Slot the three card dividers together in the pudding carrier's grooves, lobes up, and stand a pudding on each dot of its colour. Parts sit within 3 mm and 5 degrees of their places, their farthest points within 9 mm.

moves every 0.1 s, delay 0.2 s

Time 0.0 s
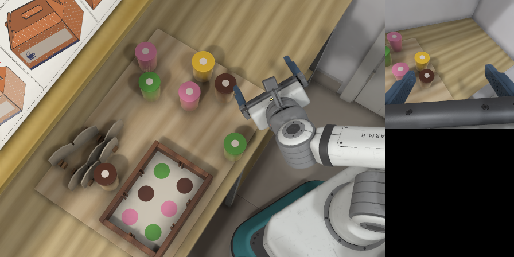C570 R535761375481553583585467541110e628689304

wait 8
B499500502
B494500512
B486500529
B477499551
R500499498 B470499570
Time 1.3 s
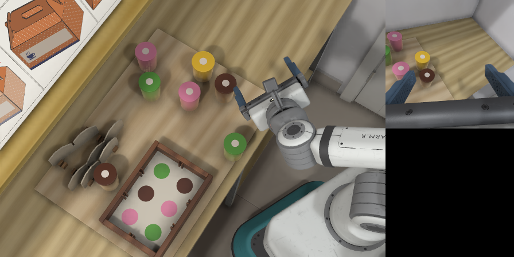C570 R535761372480553582584467542110e629689302

B466498585
R500500498 B465497594
B467497596
B471496589
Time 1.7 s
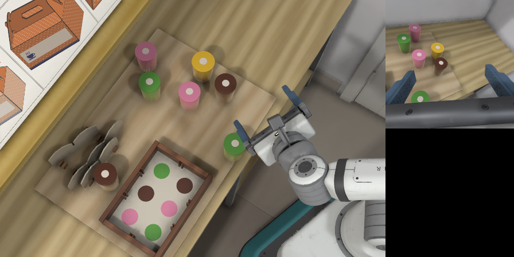C570 R533761349468553579577467554110e636689295

B478495572
R500500501 B488494549
hold
R500500503
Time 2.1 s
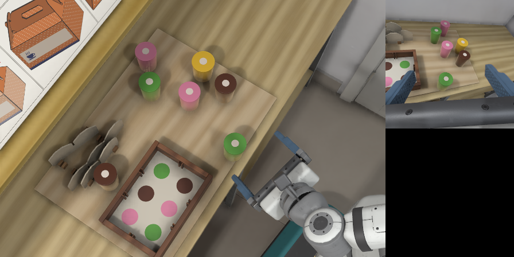C570 R529761326455553572567467566110e640689291

R500500502
hold
hold
hold
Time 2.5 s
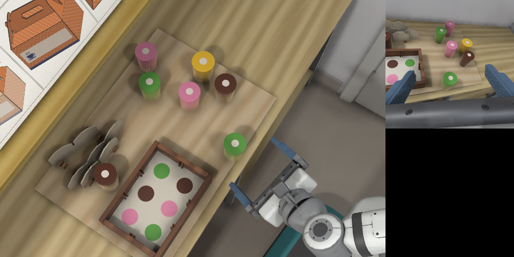C570 R529761326454553572566467567110e640689290

hold
B500500500
hold
hold
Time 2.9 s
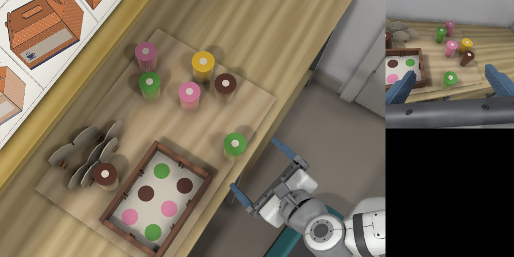C570 R529761326454553571566467567110e640689290

hold
R494502503500501499460
R487506505500501497460
R474512510499500496460
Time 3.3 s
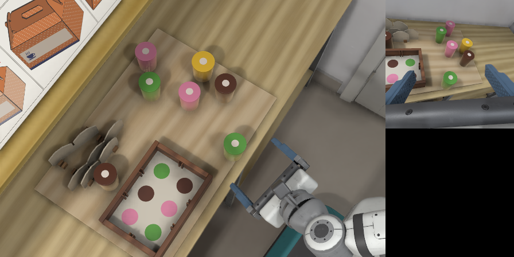C570 R529761326455553572566466567110e639689290

R463516514498497496460
R455519517495491498460
R450520517493486499460
R450519516492483501460
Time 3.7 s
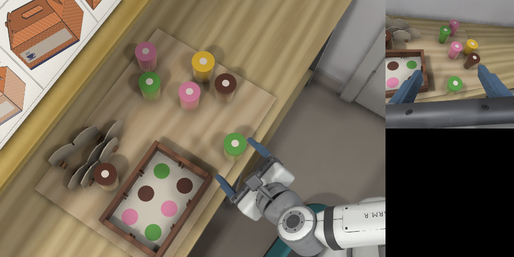C570 R515767331455558568562465571078e622685287

R450519514492482501460
R451520513491481502460
R453519513490481502463
R455518513490481502500
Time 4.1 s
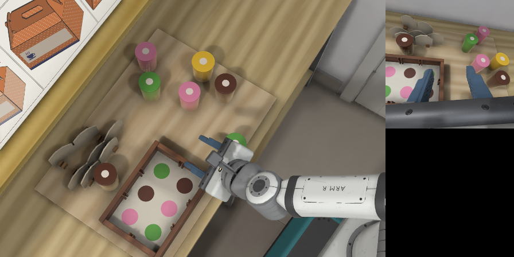C570 R495776337440564548543475587042e605685289

R456516512491480502500
R457515511491480502500
R458514511491481502500
R460513510492481502500
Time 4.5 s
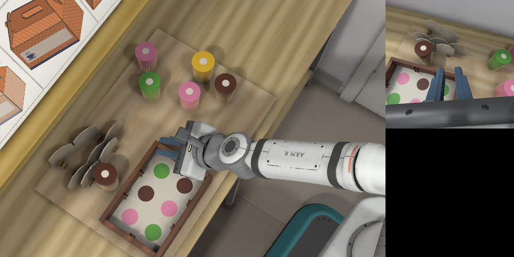C570 R478783342430568522519488597014e587688298

R461513510492481503500
R463512509492480503500
R464513510493480503500
R466512509493480504500
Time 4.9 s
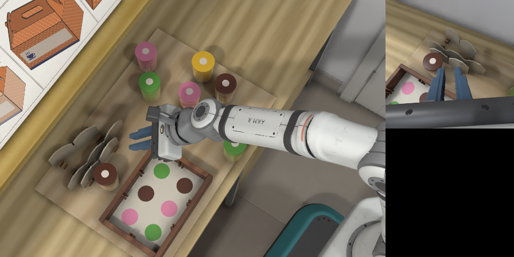C570 R462789346426567495493500600014e571695311

R467512509494481504500
R468512509495480504500
R468512509496480505500
R468512509497480505500
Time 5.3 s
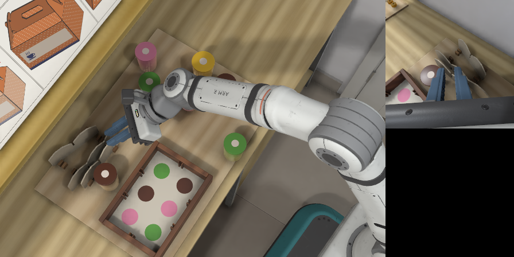C570 R449794350428562469466507594014e557708324

R468512510499481505500
R466513511501484506500
R466513512502487507500
R472510510502492506500
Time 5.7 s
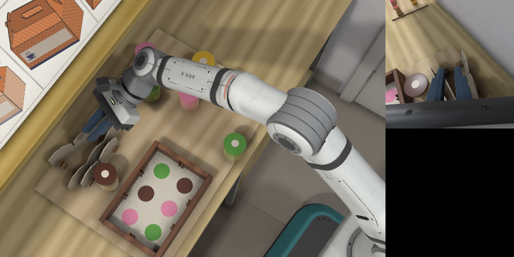C570 R436800354435557450442506581014e543726335

R481507507502496504500
R491502504
R497500501
hold
